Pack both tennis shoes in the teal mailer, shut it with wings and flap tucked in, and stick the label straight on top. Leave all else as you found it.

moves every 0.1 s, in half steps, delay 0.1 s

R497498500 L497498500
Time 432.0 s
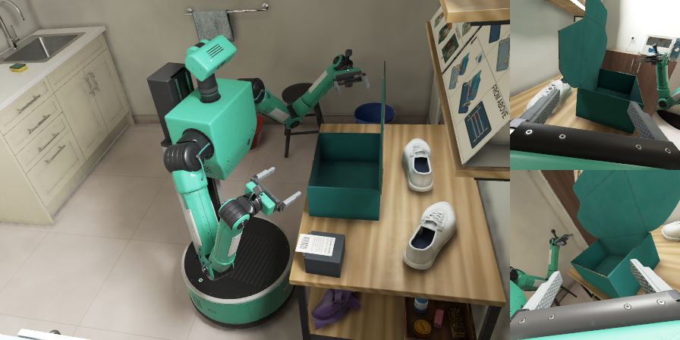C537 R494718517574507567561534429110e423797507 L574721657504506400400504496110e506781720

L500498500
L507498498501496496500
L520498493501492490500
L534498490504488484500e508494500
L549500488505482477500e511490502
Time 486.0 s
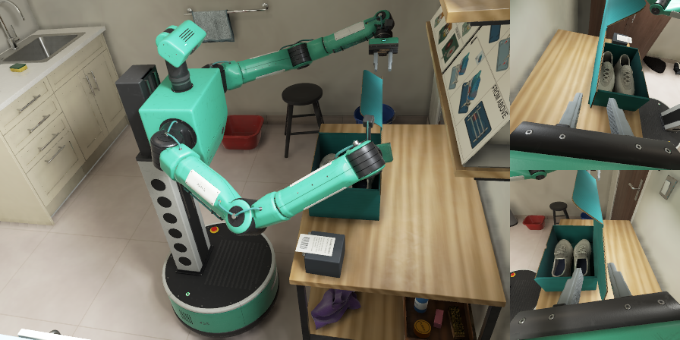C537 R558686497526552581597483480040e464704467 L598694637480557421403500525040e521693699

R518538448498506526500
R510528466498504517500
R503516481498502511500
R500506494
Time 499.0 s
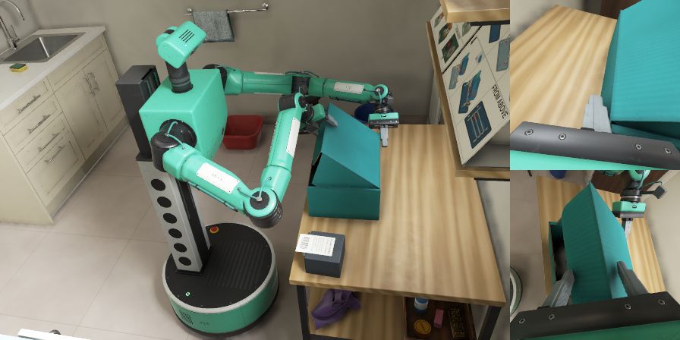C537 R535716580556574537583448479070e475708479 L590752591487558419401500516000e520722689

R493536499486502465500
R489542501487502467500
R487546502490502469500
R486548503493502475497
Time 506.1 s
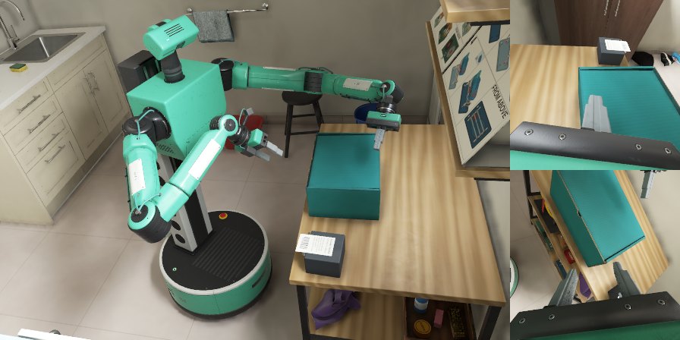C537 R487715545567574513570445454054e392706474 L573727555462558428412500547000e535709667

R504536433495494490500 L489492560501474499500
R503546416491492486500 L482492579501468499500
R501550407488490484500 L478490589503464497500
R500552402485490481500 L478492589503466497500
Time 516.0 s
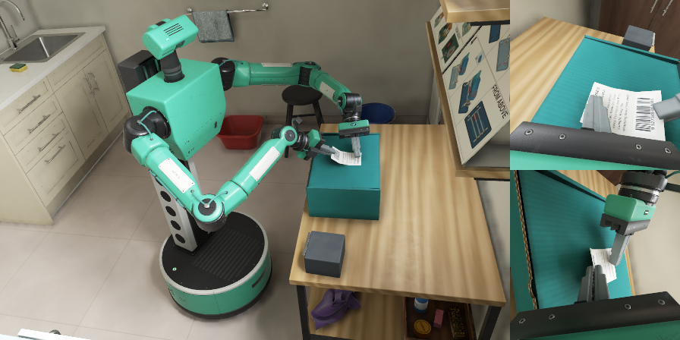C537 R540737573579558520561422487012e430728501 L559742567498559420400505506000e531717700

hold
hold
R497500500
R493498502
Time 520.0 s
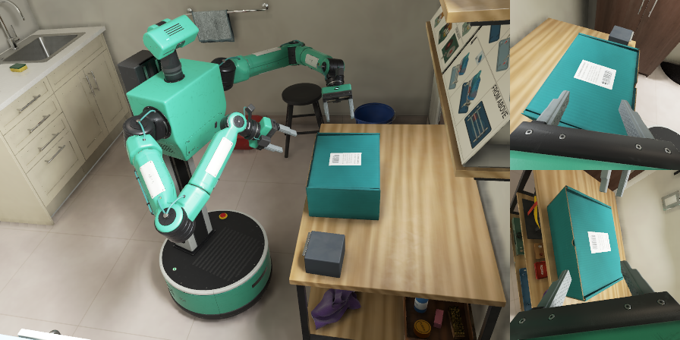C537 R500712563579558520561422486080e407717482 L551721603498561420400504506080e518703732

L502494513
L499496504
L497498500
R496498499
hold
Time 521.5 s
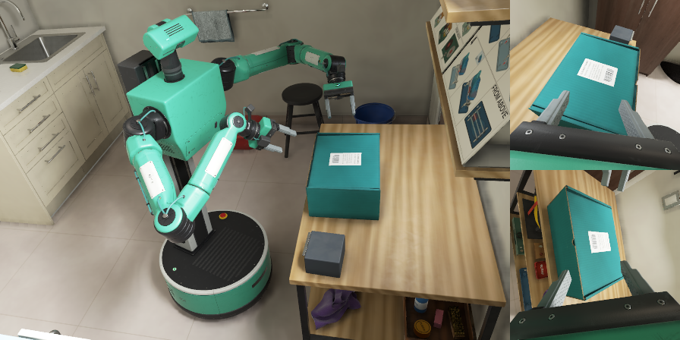C537 R500712562579558520561422486080e407717482 L552720605498561421400504506080e517702734

hold
hold
hold
hold
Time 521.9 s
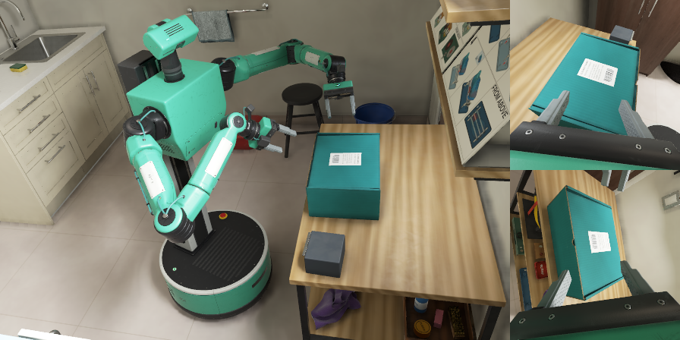C537 R500712562579558520561422486080e407717482 L552720605498561421400504506080e517702734

done
